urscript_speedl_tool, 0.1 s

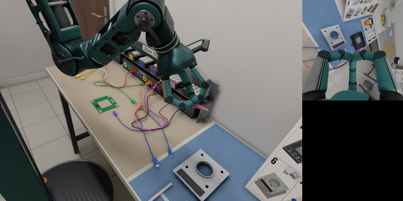R 134 268 351, 51 76 -41, -25 -33 -91, 1, tips 0 -9 137, 6 3 134, -9 5 137. Base. Camera 554, 6 60 80, 100 -9 0

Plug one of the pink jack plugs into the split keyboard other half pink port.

speedl(in_tool([-0.043, -0.216, 0.036, 0.64, 0.21, -0.75]), a=5)
rq_move(255)
set_thumb([0.000, 0.000, 0.000])
set_index([0.000, 0.000, 0.000])
set_middle([0.000, 0.000, 0.000])
set_base([0.000, 0.000, 0.00])
